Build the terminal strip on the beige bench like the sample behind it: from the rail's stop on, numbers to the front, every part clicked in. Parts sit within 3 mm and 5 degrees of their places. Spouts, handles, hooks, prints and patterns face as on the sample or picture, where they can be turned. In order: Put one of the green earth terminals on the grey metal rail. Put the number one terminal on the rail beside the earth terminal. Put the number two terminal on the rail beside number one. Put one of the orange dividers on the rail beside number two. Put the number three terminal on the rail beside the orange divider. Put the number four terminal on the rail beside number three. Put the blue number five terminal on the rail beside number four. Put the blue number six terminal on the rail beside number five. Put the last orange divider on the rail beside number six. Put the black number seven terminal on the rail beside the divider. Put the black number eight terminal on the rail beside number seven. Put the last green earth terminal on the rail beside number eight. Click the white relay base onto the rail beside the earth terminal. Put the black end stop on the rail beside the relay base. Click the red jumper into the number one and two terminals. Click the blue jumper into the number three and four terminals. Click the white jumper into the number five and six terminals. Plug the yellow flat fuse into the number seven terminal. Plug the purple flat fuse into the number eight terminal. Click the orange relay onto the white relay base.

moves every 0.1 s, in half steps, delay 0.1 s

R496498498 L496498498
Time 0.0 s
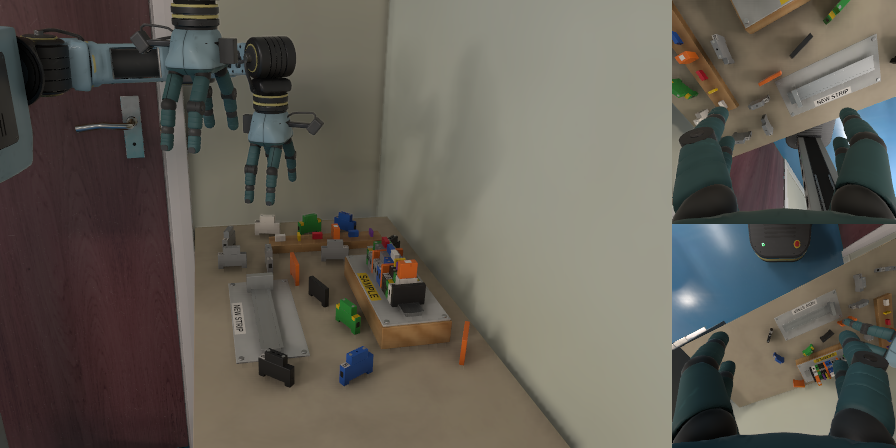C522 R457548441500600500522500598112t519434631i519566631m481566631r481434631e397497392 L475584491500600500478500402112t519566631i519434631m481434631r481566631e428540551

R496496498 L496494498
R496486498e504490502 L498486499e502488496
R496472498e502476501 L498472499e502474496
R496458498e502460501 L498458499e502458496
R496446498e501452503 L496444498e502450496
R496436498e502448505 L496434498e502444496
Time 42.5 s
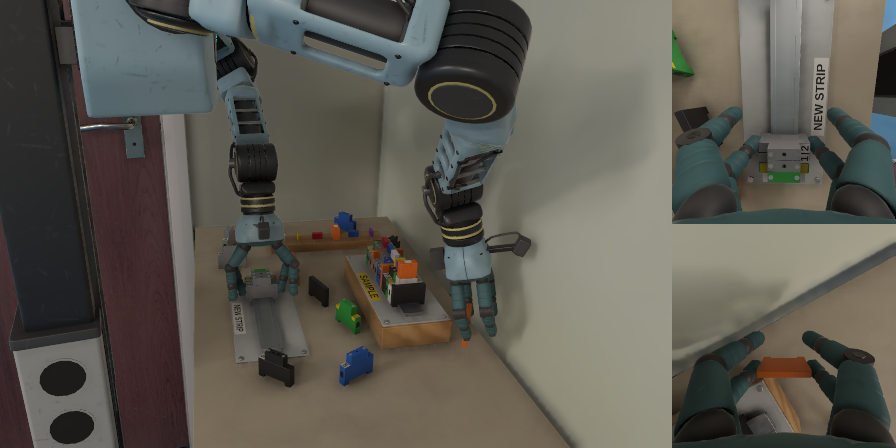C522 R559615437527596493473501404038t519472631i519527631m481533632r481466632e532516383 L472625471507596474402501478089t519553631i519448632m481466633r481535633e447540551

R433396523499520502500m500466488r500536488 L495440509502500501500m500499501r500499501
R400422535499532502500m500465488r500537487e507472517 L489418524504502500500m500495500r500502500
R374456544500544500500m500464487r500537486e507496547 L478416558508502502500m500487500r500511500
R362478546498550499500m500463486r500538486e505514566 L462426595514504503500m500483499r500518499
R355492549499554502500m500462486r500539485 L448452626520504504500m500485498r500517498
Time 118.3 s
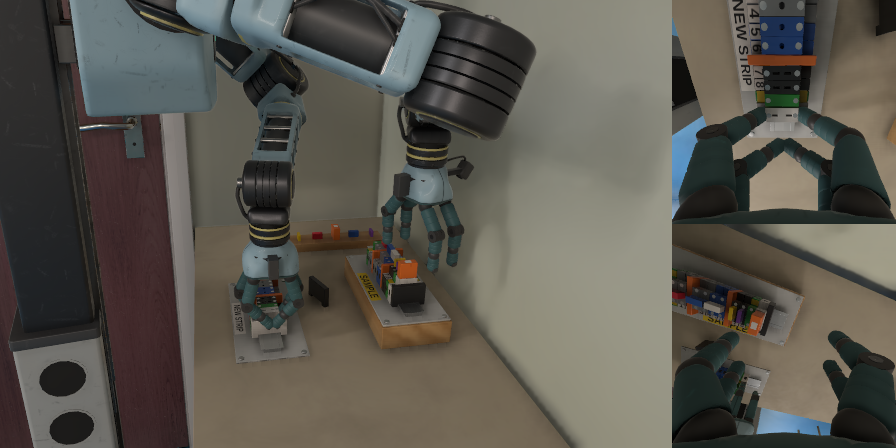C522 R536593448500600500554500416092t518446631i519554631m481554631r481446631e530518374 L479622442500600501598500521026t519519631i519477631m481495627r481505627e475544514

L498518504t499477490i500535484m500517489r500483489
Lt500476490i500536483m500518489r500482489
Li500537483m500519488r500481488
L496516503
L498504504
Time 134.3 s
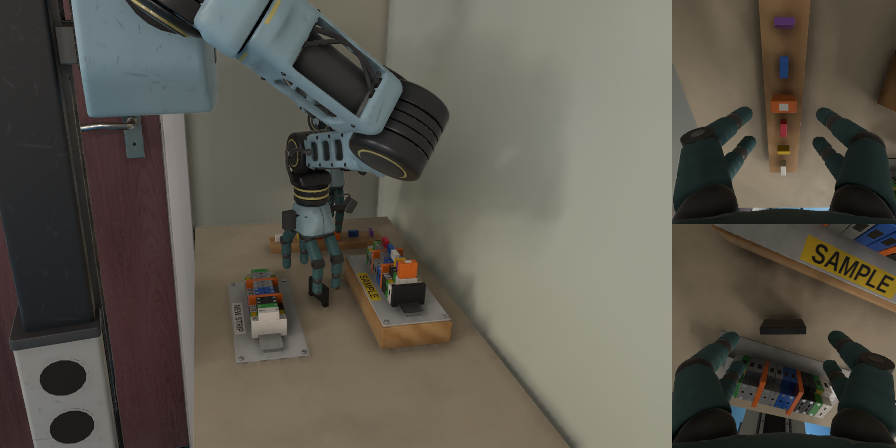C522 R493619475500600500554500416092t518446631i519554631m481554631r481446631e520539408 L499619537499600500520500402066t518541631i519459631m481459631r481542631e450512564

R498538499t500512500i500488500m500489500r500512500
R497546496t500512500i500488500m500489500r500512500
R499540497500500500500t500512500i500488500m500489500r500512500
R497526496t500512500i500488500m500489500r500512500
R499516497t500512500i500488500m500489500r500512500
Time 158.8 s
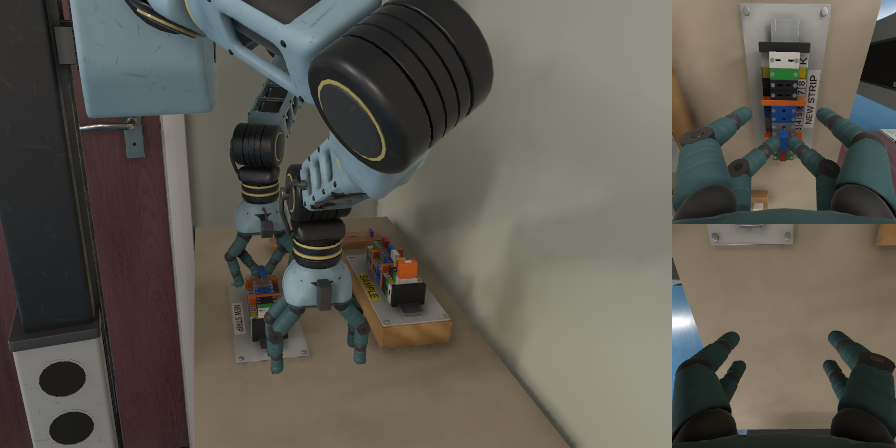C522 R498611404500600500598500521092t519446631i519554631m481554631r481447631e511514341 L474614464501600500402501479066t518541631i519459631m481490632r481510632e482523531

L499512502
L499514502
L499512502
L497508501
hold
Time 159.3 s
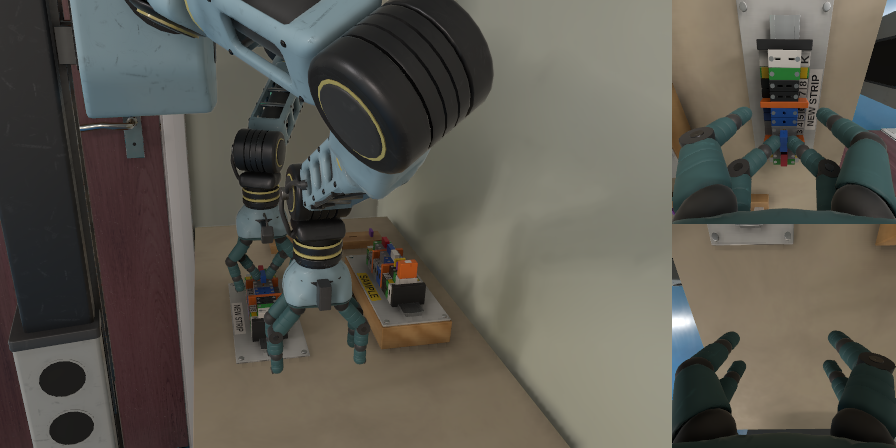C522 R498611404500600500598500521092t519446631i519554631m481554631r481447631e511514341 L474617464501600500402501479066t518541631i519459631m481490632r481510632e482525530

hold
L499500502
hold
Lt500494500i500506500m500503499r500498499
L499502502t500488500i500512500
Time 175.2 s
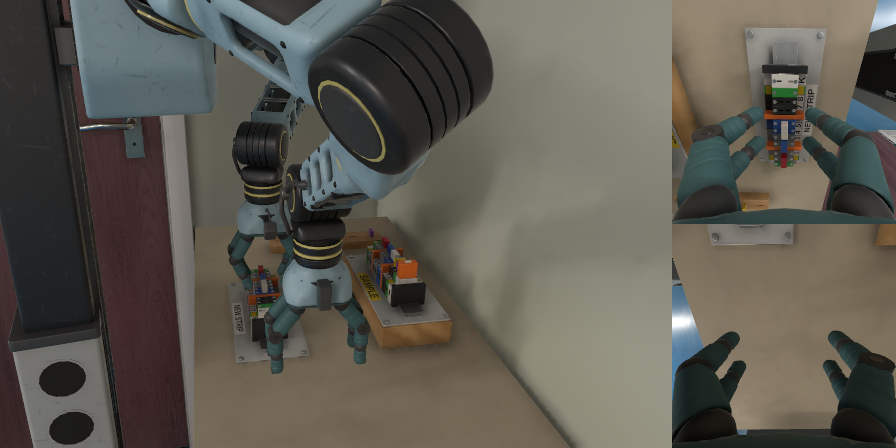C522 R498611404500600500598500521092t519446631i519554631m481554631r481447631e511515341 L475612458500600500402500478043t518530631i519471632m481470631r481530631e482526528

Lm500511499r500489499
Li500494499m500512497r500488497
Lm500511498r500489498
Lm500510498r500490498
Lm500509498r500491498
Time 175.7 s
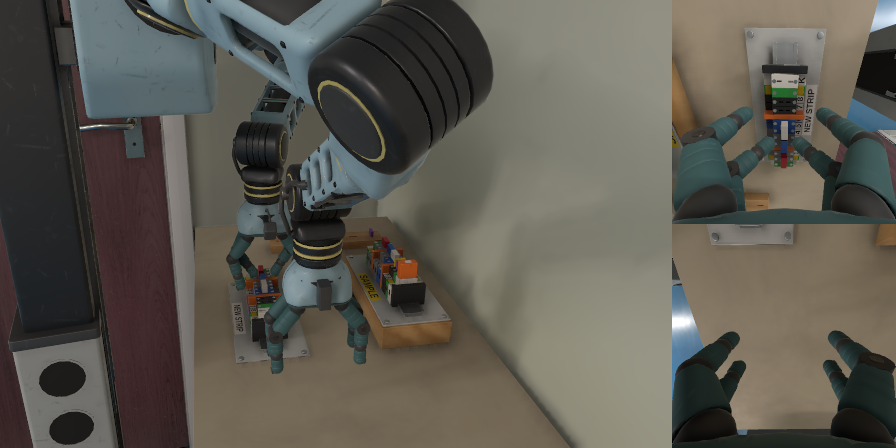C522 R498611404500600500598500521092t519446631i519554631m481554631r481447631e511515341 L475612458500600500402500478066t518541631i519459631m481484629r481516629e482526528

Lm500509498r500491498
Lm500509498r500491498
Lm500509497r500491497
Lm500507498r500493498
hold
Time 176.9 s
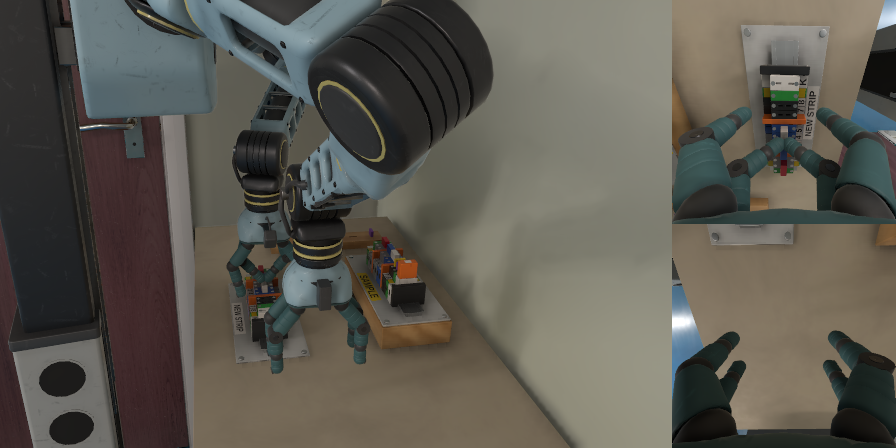C522 R498611404500600500598500521092t519446631i519554631m481554631r481447631e511515341 L475616458500600500402500479067t518541631i519459631m481494628r481506628e482528527

Lm500511495r500489495
Lm500511495r500489495
L499518502r500490496
Lr500491496
Lm500510496r500492497
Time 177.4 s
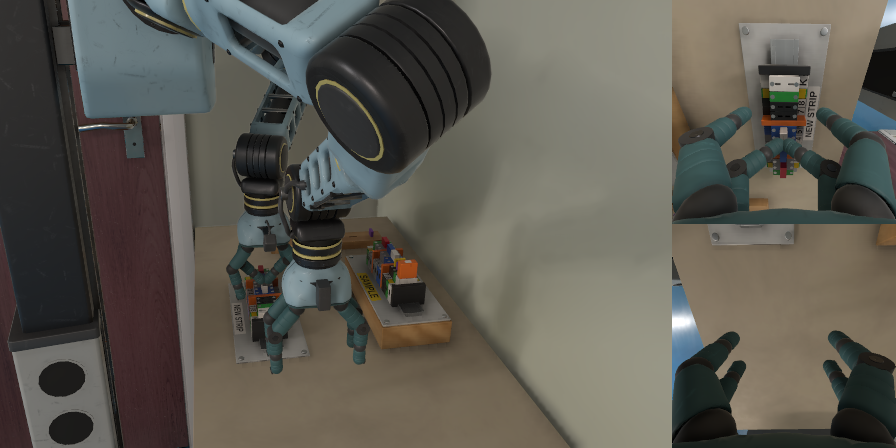C522 R498611404500600500598500521092t519446631i519554631m481554631r481447631e511515341 L475617458500600502402500479067t518541631i519459631m481494627r481505626e482528526

Lr500493498
L499518502
L499520502
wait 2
L499504502
L499488502
L499480502
L497476501m500507498r500492498
Lm500506498r500493498
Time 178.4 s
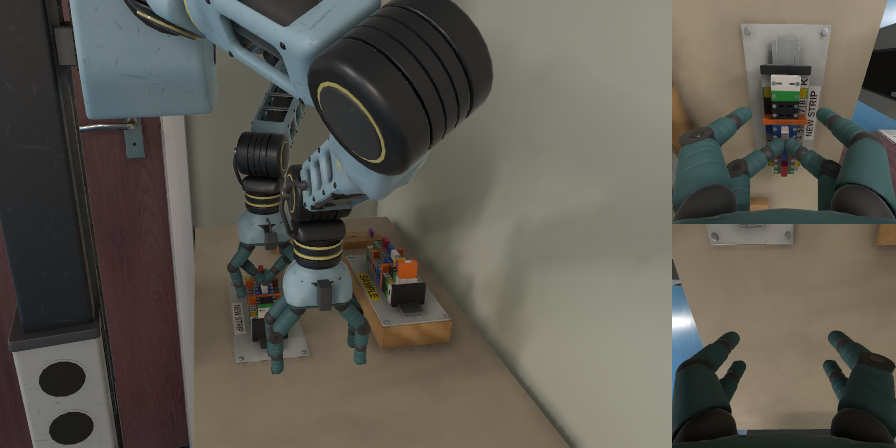C522 R498611404500600500598500521092t519446631i519554631m481554631r481447631e511515341 L476615458500600501402500479067t518541631i519459631m481495627r481506628e482528527

hold
L497498501
Lr500494497
hold
L498498504t500495500i500506500m500488502r500512502
L500490513500496500500t500489500i500512500m500478503r500522503
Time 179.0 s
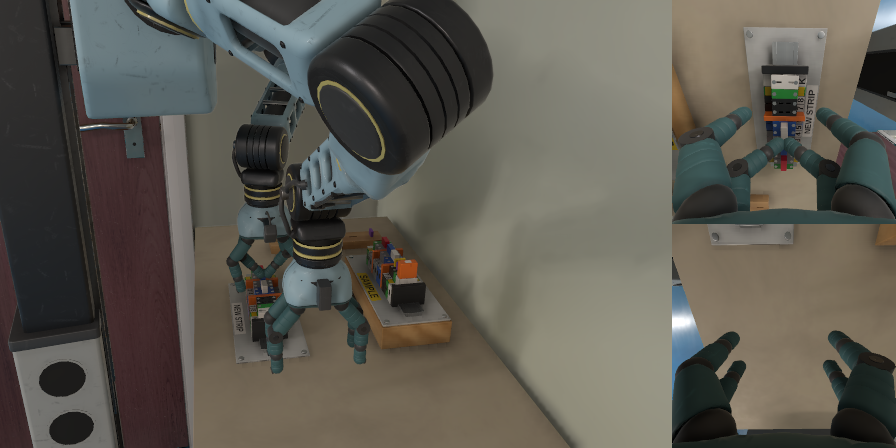C522 R498611404500600500598500521092t519446631i519554631m481554631r481447631e511515341 L475613458500600500402500478067t518541631i519459631m481494628r481506628e482527527

L502480530500490500500t500489499i500512500
L510478558500478500500t500500499i500502500m500488501r500512501
L515482585500462500500t500499499i500505499m500502498r500498498
L523488617500438500500t500498500i500502500m500500499r500501500
L527494640500416500500t500492500i500509499m500506499r500495499
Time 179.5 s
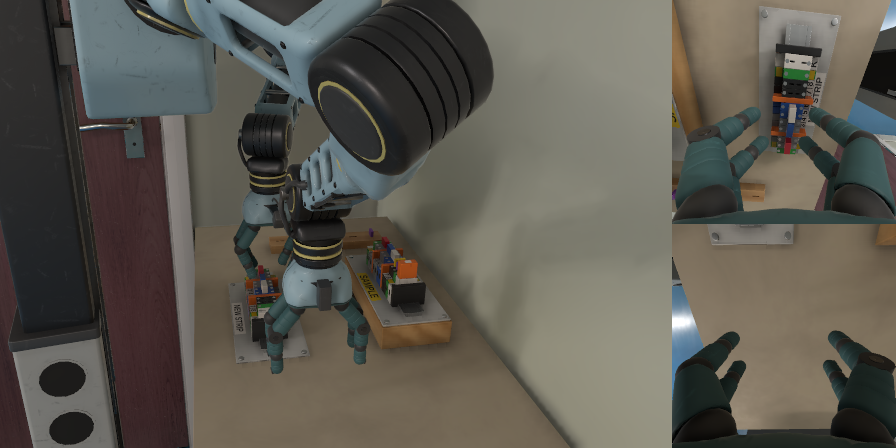C522 R498611404500600500598500521092t519446631i519554631m481554631r481447631e511515341 L477610467500600500406500467050t518534631i519468631m481475631r481525631e479523536

L530496655500400500500t500488498i500516497m500512497r500489497
L530500659500394500500t500487497i500519495m500515495r500484495
L529500661500394500500t500501501i500497501m500492502r500507501
L527502665503394499500m500487503
L525504665502394501500t500507502e398468550
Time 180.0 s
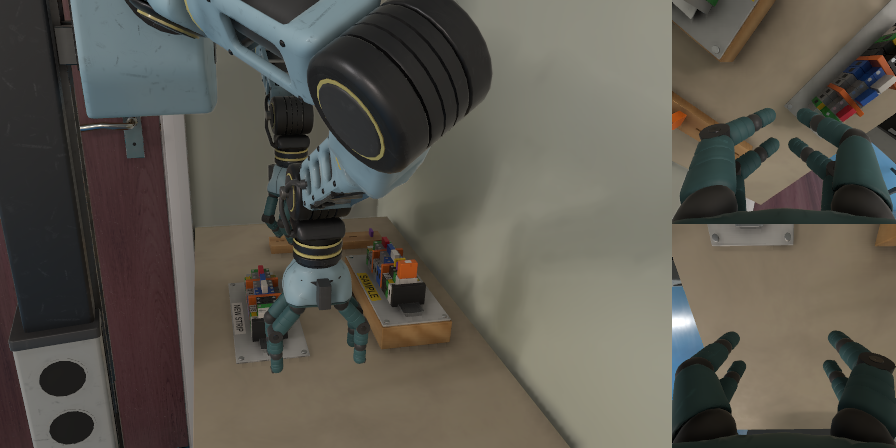C522 R498611404500600500598500521092t519446631i519554631m481554631r481447631e511515341 L484609499500600499450499414020t518521629i519484628m481487627r481513628e457516560

L522510662502398501500
L517524641503420499500
L513538611503446499500
L507546567503472499500
L503546533
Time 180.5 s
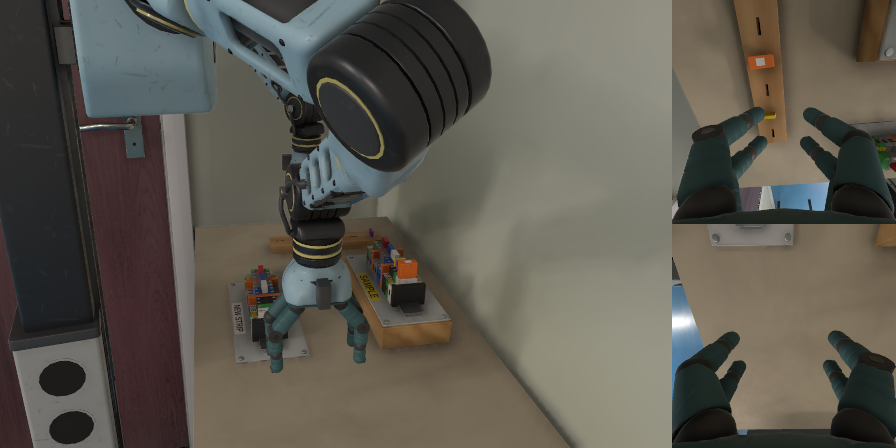C522 R498611404500600500598500521092t519446631i519554631m481554631r481447631e511514341 L489613531500600499515499401039t518528631i519472631m481473631r481527631e439512567

L500532509
hold
hold
hold
hold
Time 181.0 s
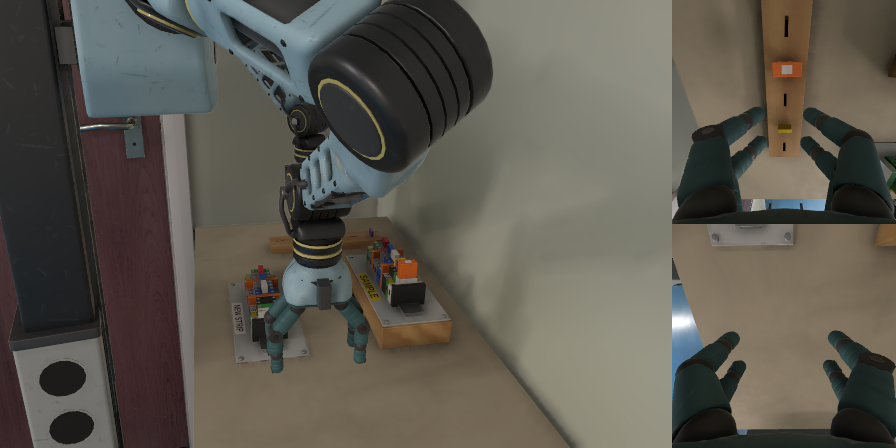C522 R498611404500600500598500521092t519446631i519554631m481554631r481447631e511514341 L490619536500600500520500402039t518528631i519472631m481473631r481527631e440514567

L498500499
hold
L499500497
hold
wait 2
L498514499
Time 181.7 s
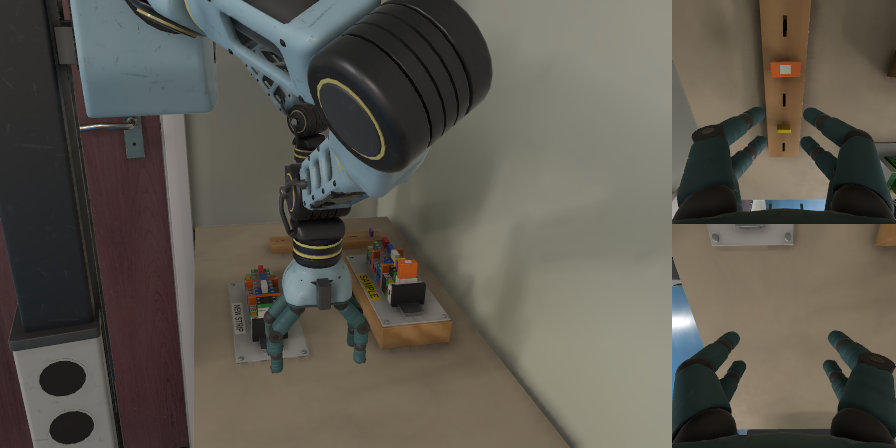C522 R498611404500600500598500521092t519446631i519554631m481554631r481447631e511515341 L490619535500600500520500402039t518528631i519472631m481473631r481527631e440514566

L496528498
L496538498
L498534499
L498522499
hold
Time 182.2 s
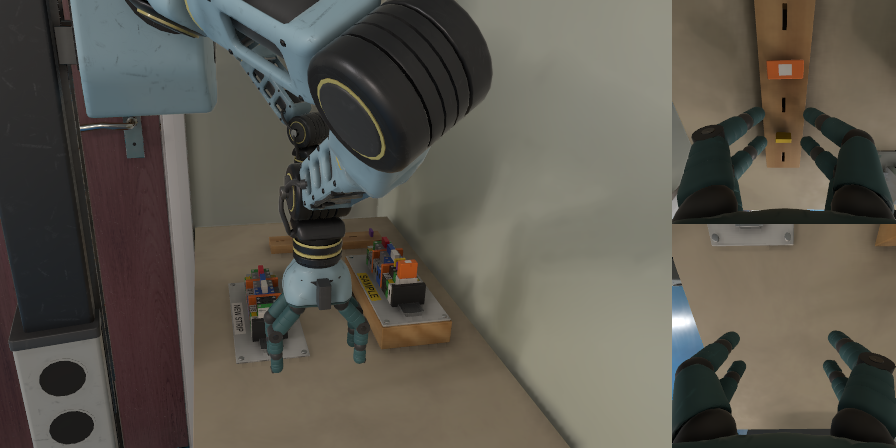C522 R498611404500600500598500521092t519446631i519554631m481554631r481447631e511515341 L489625535500600500520500402039t518528631i519472631m481473631r481527631e442517565

L498502499
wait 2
Lt500514500i500488500m500507501r500494501
hold
Li500488500m500507501r500493501
Lm500508500r500492500
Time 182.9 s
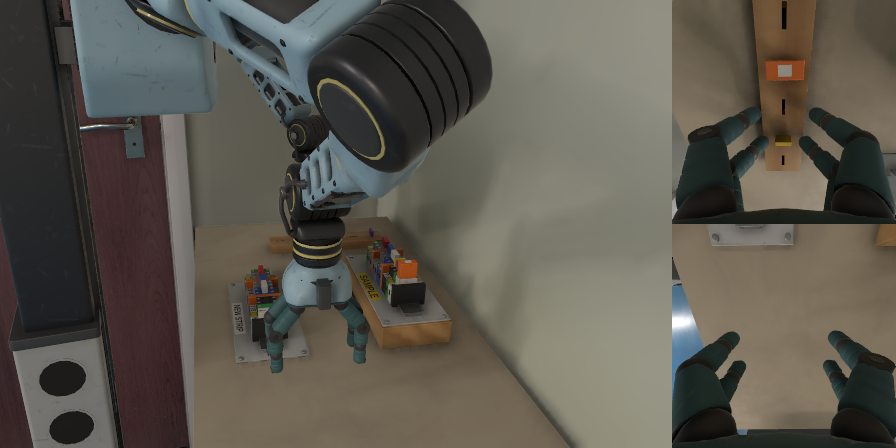C522 R498611404500600500598500521092t519446631i519554631m481554631r481447631e511515341 L489626535500600500520500402055t518537631i519465631m481476632r481524632e443518565

Lm500509499r500491499
Lr500492499
hold
Lm500507498r500492499
Lm500510497r500490498
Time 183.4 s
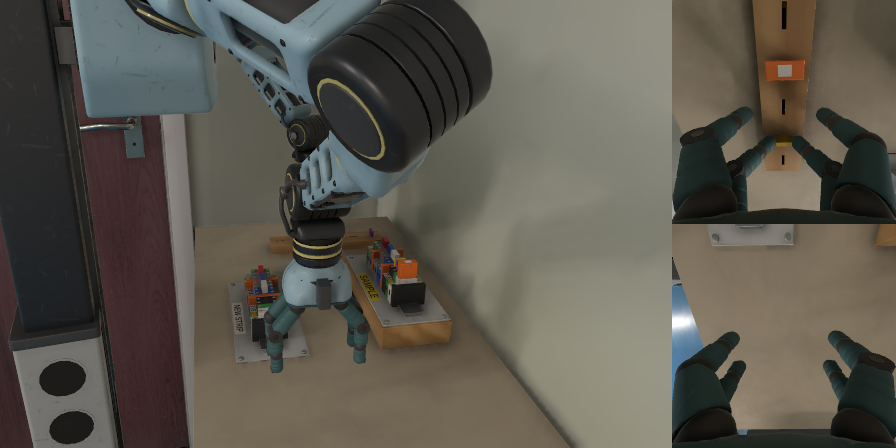C522 R498611404500600500598500521092t519446631i519554631m481554631r481447631e511515341 L489626535500600500520500402066t518541631i519459631m481484632r481516632e443518565

Lm500511497r500490497
Lr500488496
Lm500512496r500487495
Lm500513495
L498498499
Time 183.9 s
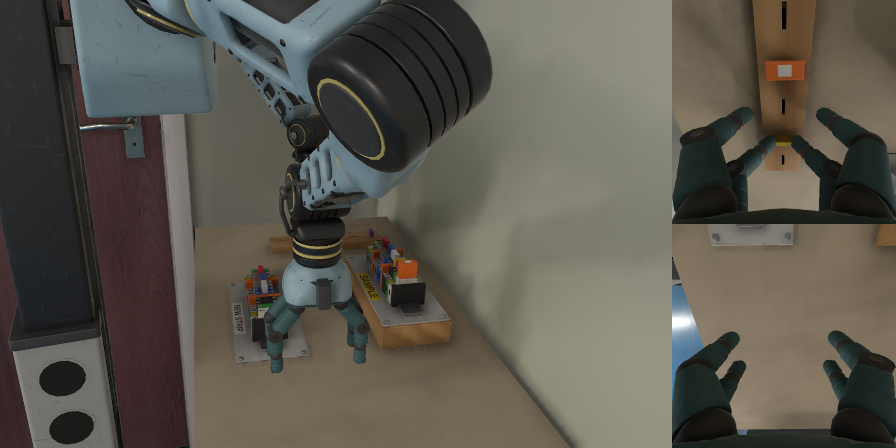C522 R498611404500600500598500521092t519446631i519554631m481554631r481447631e511515341 L489626535500600500520500402066t518541631i519459631m481484632r481515632e443518565

L498482499
L499462497
L499436490500496500500
L494420477500486500500
L487416443500464500500e486474509
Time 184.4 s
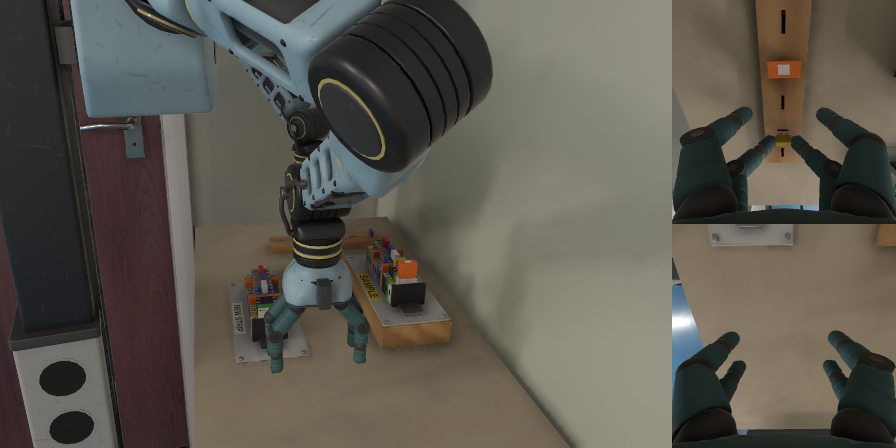C522 R498611404500600500598500521092t519446631i519554631m481554631r481447631e511515341 L490621535500600500520500402066t518541631i519459631m481484632r481515632e441515566

L483424409500442500500e504488502
L479446379500420500500e530508491
L474470363499408502500e549530481
L470488357497402501500e560548469
L470496354497400501500e566562458
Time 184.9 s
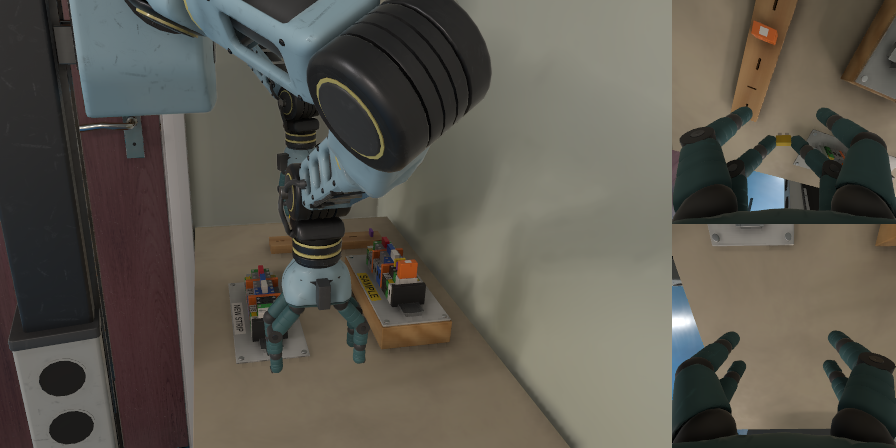C522 R498611404500600500598500521092t519446631i519554631m481554631r481447631e511515341 L486607516500600500560500420066t518541631i519459631m481484632r481515632e442514566

L466498352498400499500e568572446
L464500351500400500500
L463500349500400500500
L465502350498404499500
L469508363498422499500
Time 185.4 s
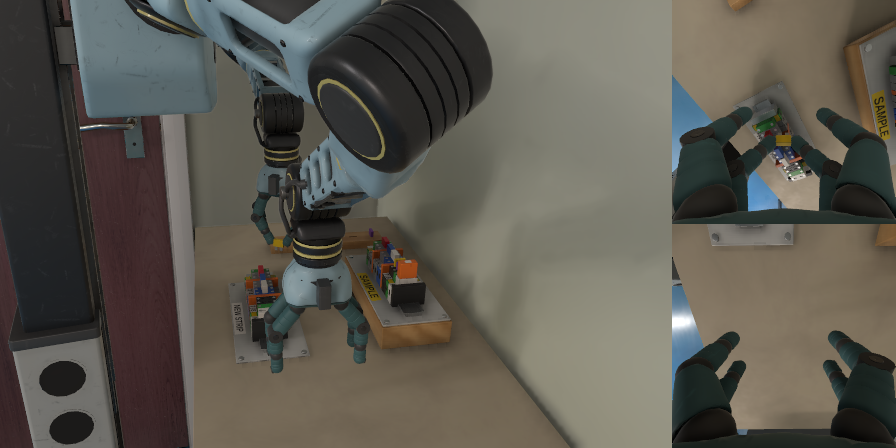C522 R498611404500600500598500521092t519446631i519554631m481554631r481447631e511515341 L479606484500600501598500482066t518541631i519459631m481484632r481515632e457530553

L476516385498446499500
L484526423498470499500
L491534459
L494530486
L496522498
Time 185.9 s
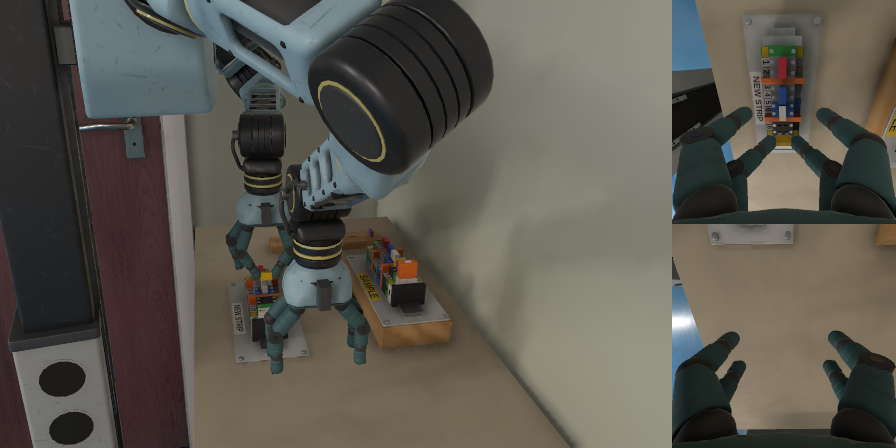C522 R498611404500600500598500521092t519446631i519554631m481554631r481447631e511515341 L475610461500600501598500521066t518541631i519459631m481484632r481515632e462545536

L497512501
hold
L499502502500500500500
hold
L499500502
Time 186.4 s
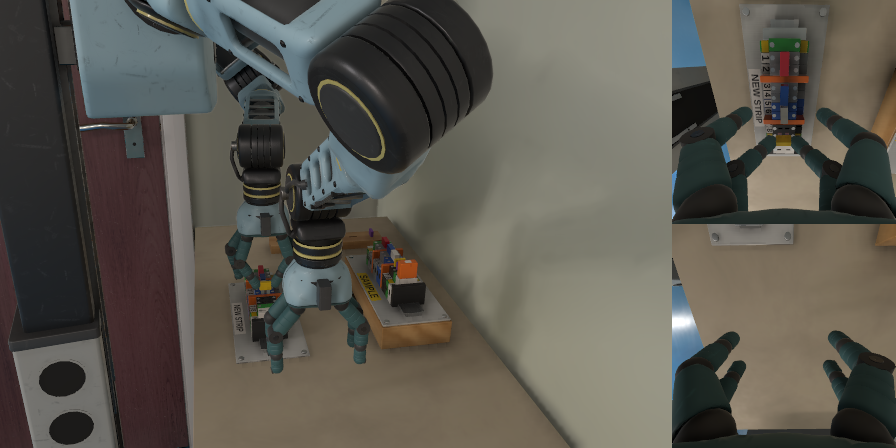C522 R498611404500600500598500521092t519446631i519554631m481554631r481447631e511515341 L475614461500600500598500521066t518541631i519459631m481484632r481515632e462546535

hold
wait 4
L496498503
hold
hold
hold
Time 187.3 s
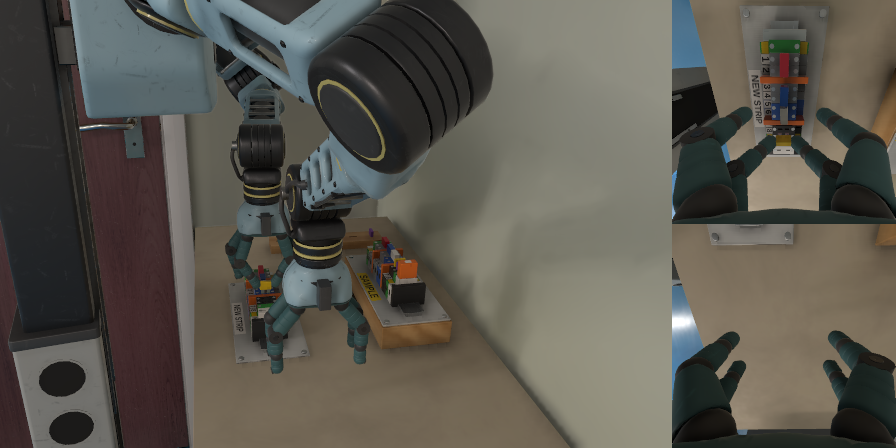C522 R498611404500600500598500521092t519446631i519554631m481554631r481447631e511515341 L475613461500600500598500521066t518541631i519459631m481484632r481515632e462546535

L497504501
L499510502
L499514502
L497514501
L497512501
L497512501
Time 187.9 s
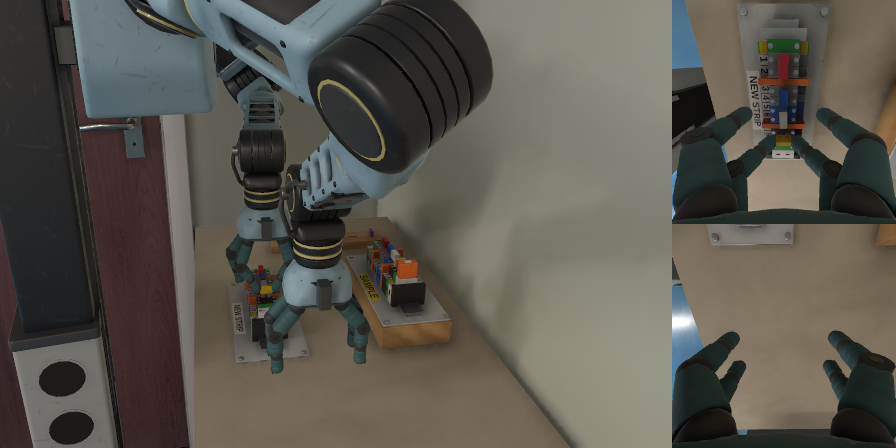C522 R498611404500600500598500521092t519446631i519554631m481554631r481447631e511515341 L475615461500600500598500521066t518541631i519459631m481484632r481515632e461546535

hold
hold
Lm500504499r500497499
Lm500507498r500494498
Lm500509497r500492497
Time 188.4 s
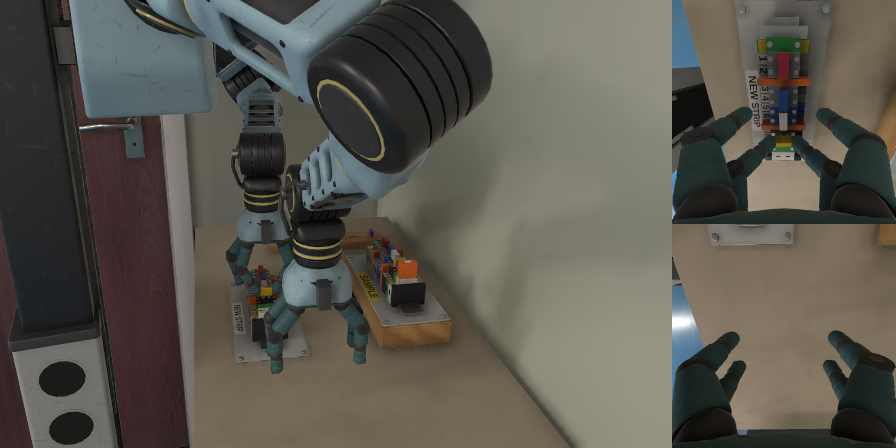C522 R498611404500600500598500521092t519446631i519554631m481554631r481447631e511515341 L475617461500600500598500521066t518541631i519459631m481484632r481516632e461547535

R498498504t500505500i500495500m500496500r500504500 Lm500512496r500490496
R495498518506500501500 L497500501m500513495r500488496
R491496534514500503500m500496500 L497498501r500487495
R488494552533500506500t500503500i500495500m500496500r500504500e483504489
R485492567551500511500t500507501i500489501m500490501r500510501e468498471
R483492582573500517500t500501500i500499500m500499500r500501500e462492466
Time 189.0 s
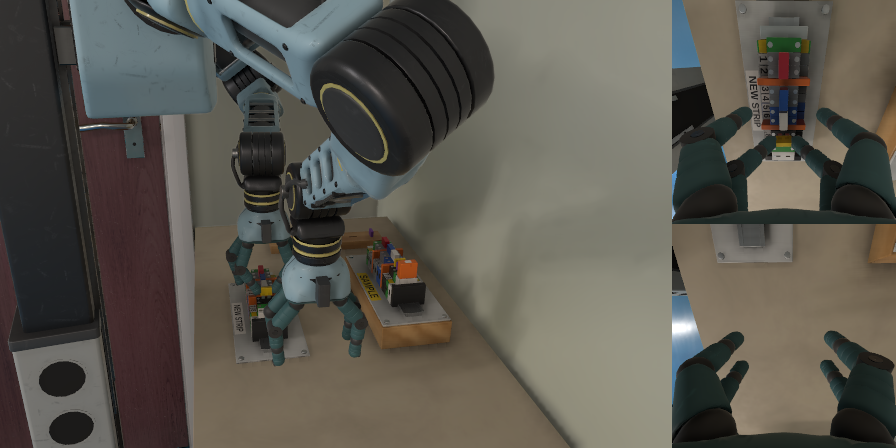C522 R497611409498600508598500521082t519451631i519549631m481550631r481451631e511515341 L475617461500600500598500521066t518541631i519459631m481485632r481515632e461547535

R482490593590500519500t500499500i500502500e465496472
R480490601601500520500r500496499
R482490601602502521500
R487494591594502519500t500499500
R490496578578502515500r500499500
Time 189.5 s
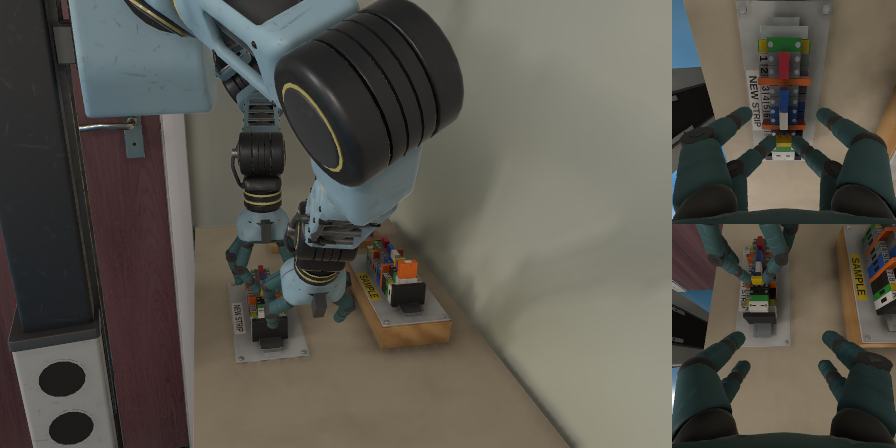C522 R492609430485575565598501522080t519452631i519548631m481548631r481452631e507516338 L475616461500600500598500521066t518541631i519459631m481485632r481515632e461546535

R490498565556500510500
R488500552535500507500
R491500534519500503500
hold
hold
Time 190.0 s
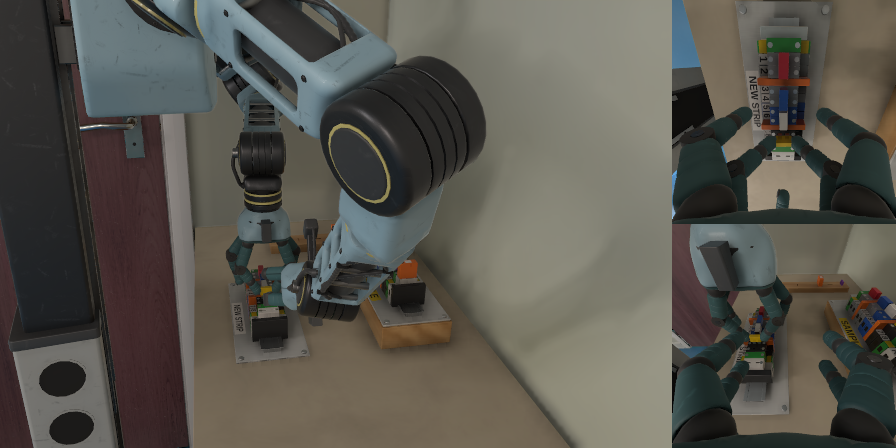C522 R491608444481542589598500521081t519451631i519549631m481549631r481451631e513526348 L475616461500600500598500521066t518541631i519459631m481485632r481515632e461546535

hold
R491502525
R485504549
R481504565
R484504564
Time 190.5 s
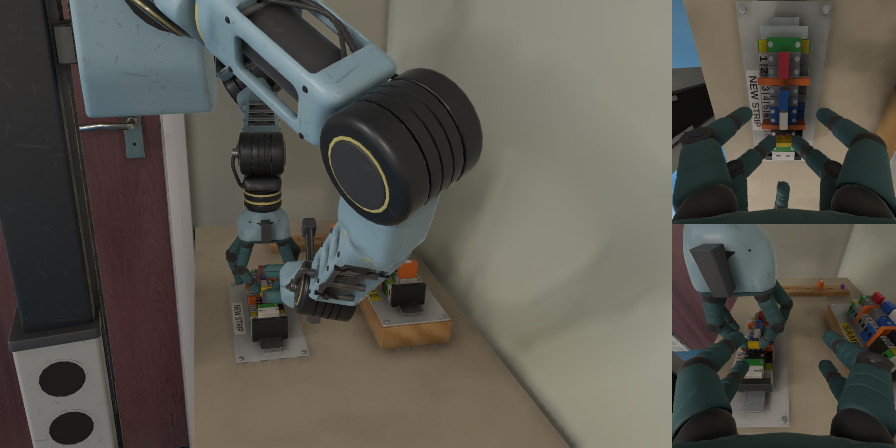C522 R490608448481541589598500521081t519451631i519549631m481549631r481451631e513528350 L475616461500600500598500521066t518541631i519459631m481485632r481515632e461546535

R486504551
R489504537
R492506523
R496508512
R498510504 L497504501
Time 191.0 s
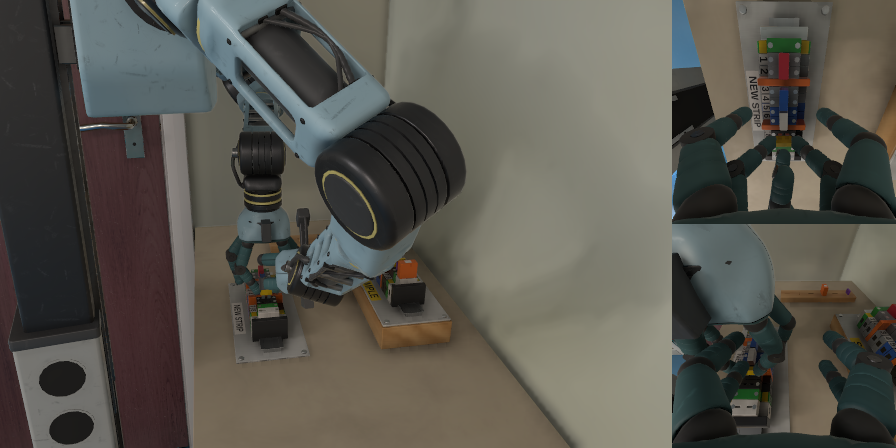C522 R487609459481541589598500521081t519451631i519549631m481549631r481451631e512535355 L475616461500600500598500521066t518541631i519459631m481485632r481515632e461546535

R500512500 L497508501
L497508501
R497504501
R497502501500500500500
hold
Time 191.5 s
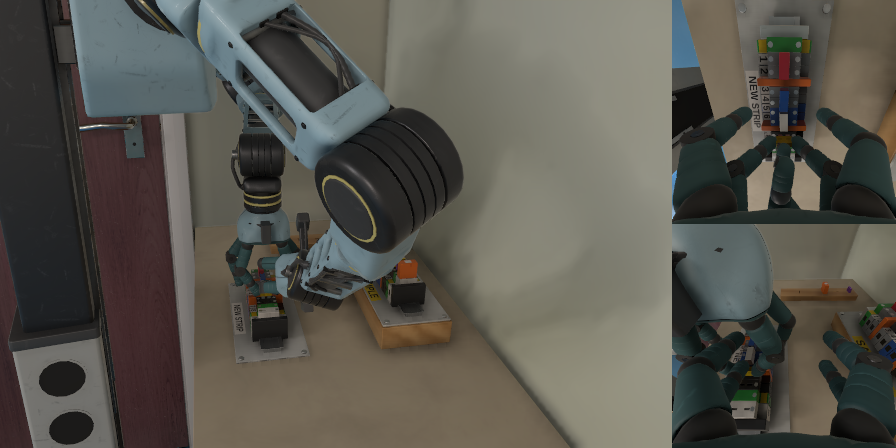C522 R487611459481541589598500521081t519451631i519549631m481549631r481451631e512536356 L475617461500600500598500521066t518541631i519459631m481485632r481515632e461547535

hold
R498506499 L499506502m500503499r500497499
R498510499 L499508502m500502500r500498500
R498516499
R499518497r500501500 Lr500498500
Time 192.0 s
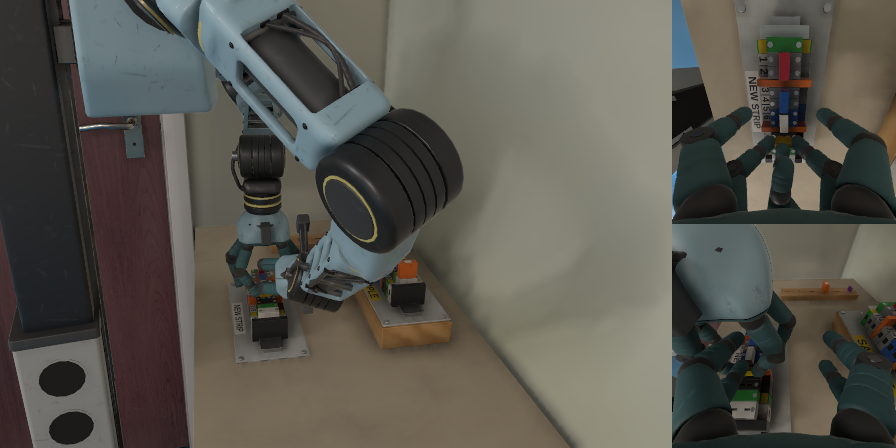C522 R487612460481540589598501521081t519451631i519549631m481549631r481450631e512537357 L475618461500600500598500521066t518541631i519459631m481483632r481516632e461547535

R499514497 Lm500504499
hold
Rr500501500
hold
R499510497
R499508497
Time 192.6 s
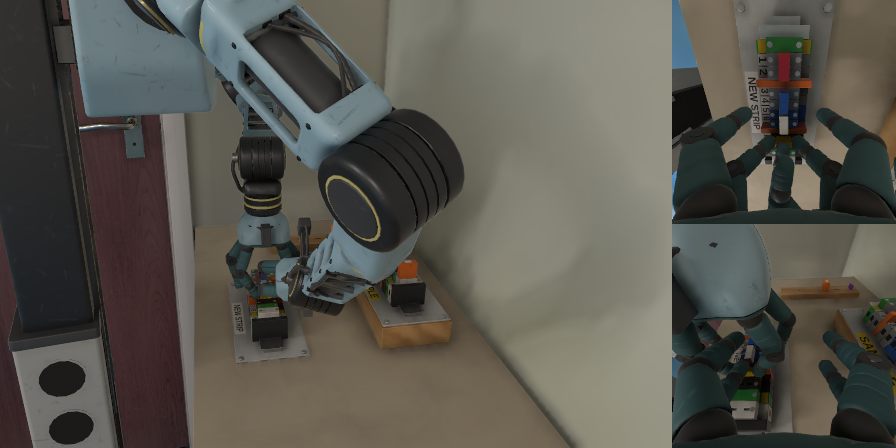C522 R487613460480540589598502521081t519451631i519549631m481549631r481451631e513537358 L475618461500600500598500521066t518541631i519459631m481483632r481516632e461547534

R499496497 Lm500503499
R499482497r500501501
R501474489
R504470475 Lr500498500
R509474450
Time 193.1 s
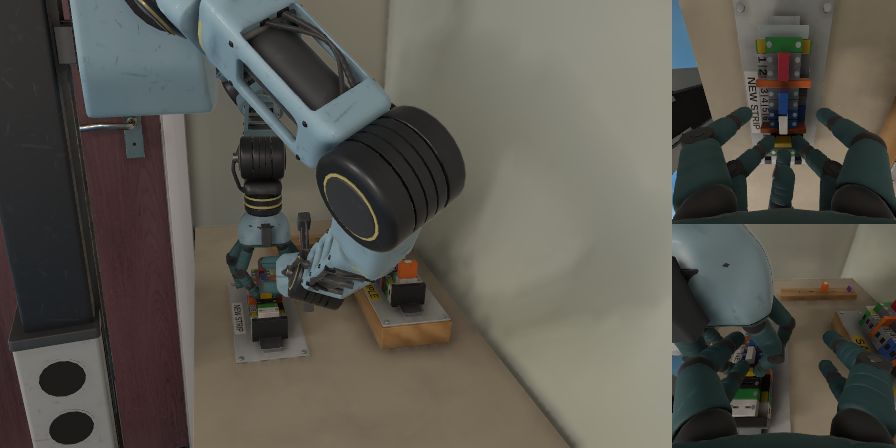C522 R488610458481541589598501521081t519451631i519549631m481549631r481452631e512536356 L475618461500600500598500521066t518541631i519459631m481483632r481516632e461547535

R512472427r500499500
R518466403
R521456389
R522452387
R520454399
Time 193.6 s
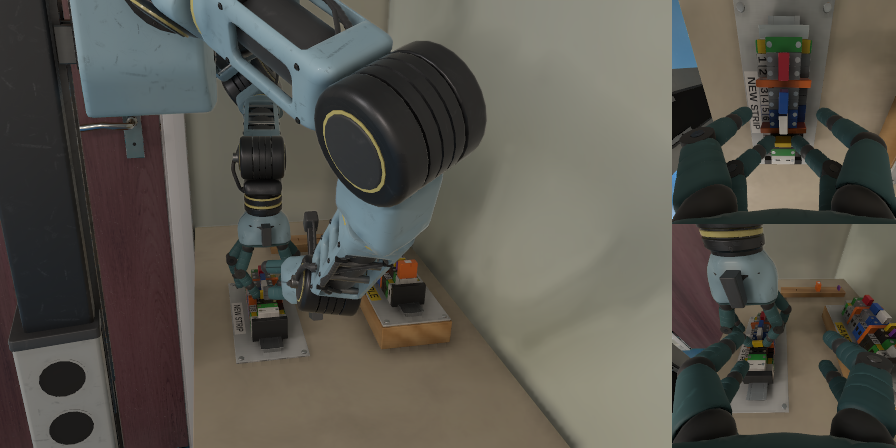C522 R492603440481541589598500521081t519451631i519549631m481549631r481451631e512522346 L475618461500600500598500521066t518541631i519459631m481483632r481516633e461547535

R515464422 L497500501
R510474444
R503486470
hold
R499498497
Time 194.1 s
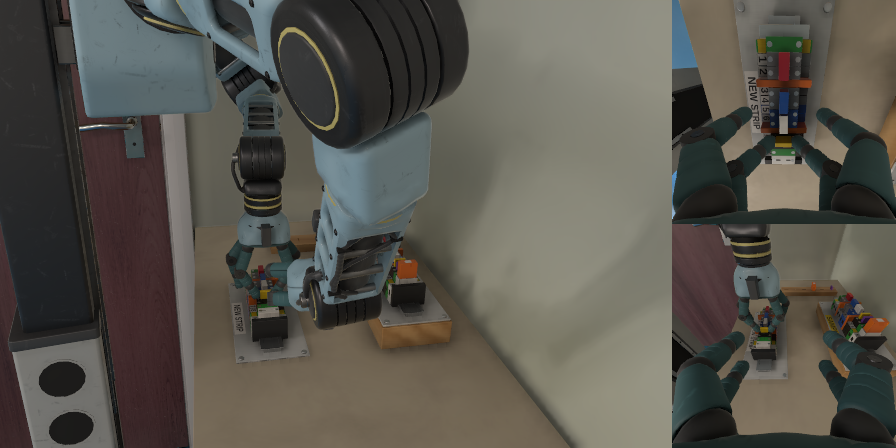C522 R495596425481541589598500521081t519451631i519549631m481549631r481451631e506509336 L475618461500600500598500521066t518541631i519459631m481483632r481516633e461547535

hold
hold
L497502501m500502499
L497504501m500501500r500499500
L497500501t500501500i500499500m500499500r500501500
L497494501t500504500i500496500m500496500r500504500
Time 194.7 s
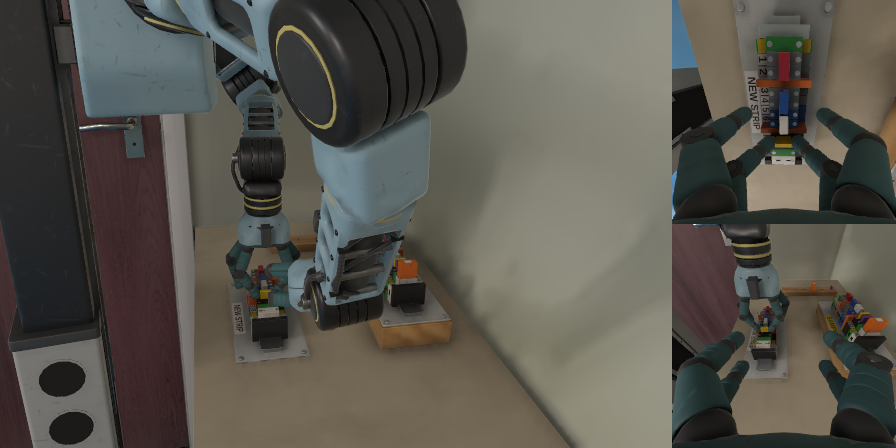C522 R495596425481541589598500521081t519451631i519549631m481549631r481451631e505509335 L475618461500600500598500521066t518541631i519459631m481483632r481516633e461547534

L499480502t500502500i500498500
L502466505t500498500i500502500
L513460530500492500500t500493500i500506500m500488499r500511499e505476528
L528464558500484500500t500492500i500507500m500483499r500518498
L546476593500464500500m500485499r500516498
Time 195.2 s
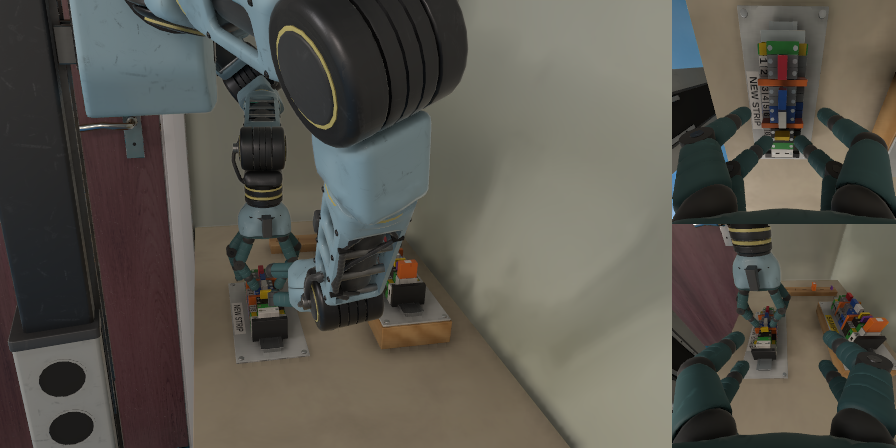C522 R495596425481541589598500521081t519451631i519549631m481549631r481451631e505509335 L475614462500600500598500522066t518541631i519459631m481478632r481521633e461545536

L556486616500446500500m500491499r500510499
L561494628502430501500
L562498629502424501500m500499500r500501500
L565500628500420500500
L566500626501420498500
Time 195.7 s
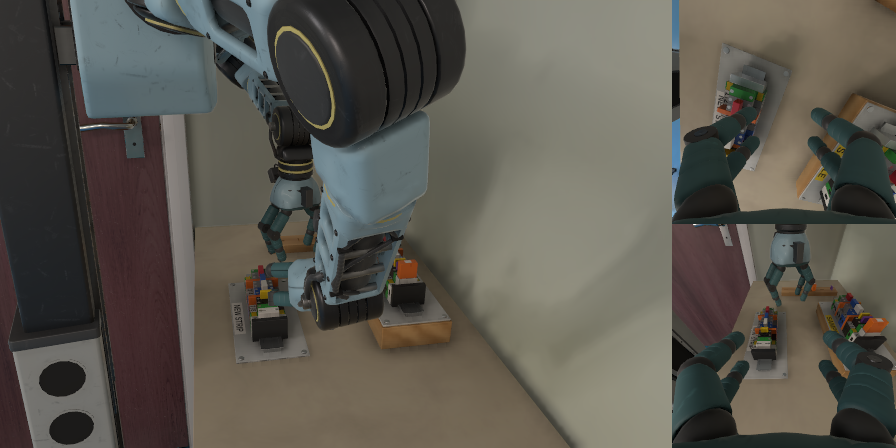C522 R495596425481541589598500521081t519451631i519549631m481549631r481451631e505509335 L487610486499600500581501558056t518536631i519464631m481464631r481536631e453537551

L566500626501418498500
L567500625501418498500e478474524
L570500624501418498500
L571498625501420498500
L572502623501422498500
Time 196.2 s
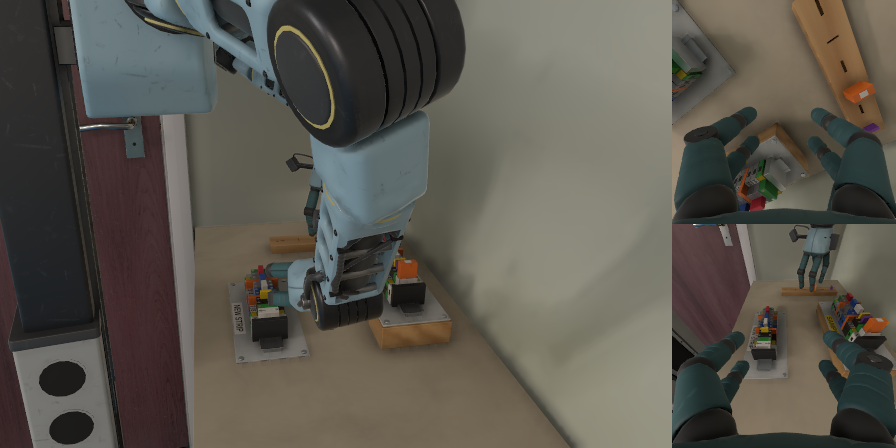C522 R495596425481541589598500521081t519451631i519549631m481549631r481451631e505509335 L503611513500600499532501595055t518536631i519464631m481464631r481536631e446531558

L572506620501428498500
L563518607503444499500
L552528589503462499500
L531540556500480500500
L516542529501492498500
